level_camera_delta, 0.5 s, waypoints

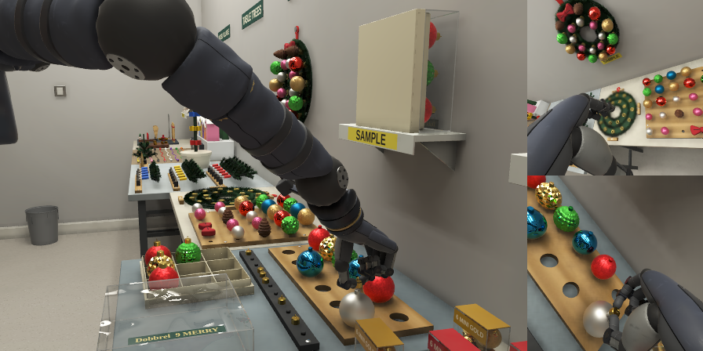R 155 315 701, 0 100 0, 81 0 59, 2, tips 18 33 106, 19 58 108, 7 43 69, -10 41 61, -22 40 55. L -292 -51 1285, 0 100 0, -73 0 -69, 96, tips 15 12 123, 21 -106 124, 4 -106 125, -13 -107 122, -28 -104 102. Base. Camera 377, 0 18 98, 100 0 0

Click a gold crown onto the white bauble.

R500507501500500500498t500502499i500498499m500500500r500499501l500500500 L500500500 B500500500
